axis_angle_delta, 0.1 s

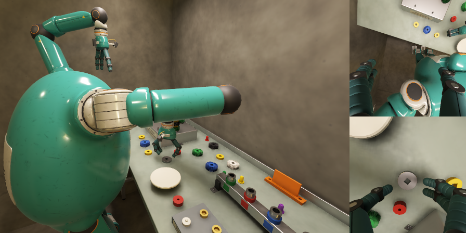R 327 -85 38, 0 0 -100, -44 90 0, 60, tips 0 -39 138, 12 38 138, -12 38 138. L 189 266 427, 0 0 -100, 0 -100 0, 126, tips 0 75 145, 12 -74 147, -12 -74 147. Base. Camera -141 -648 489, 63 70 -33, 75 -66 3

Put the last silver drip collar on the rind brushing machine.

right position: 0.1 -0.1 -1.8; rotation: -0.70 0.17 -0.70 0.7; gripper: 6.0; thumb: 0.0 0.0 0.0; index: 0.0 0.0 0.0; middle: 0.0 0.0 0.0
left position: 0.0 0.0 0.0
base: 0.0 0.0 0.0
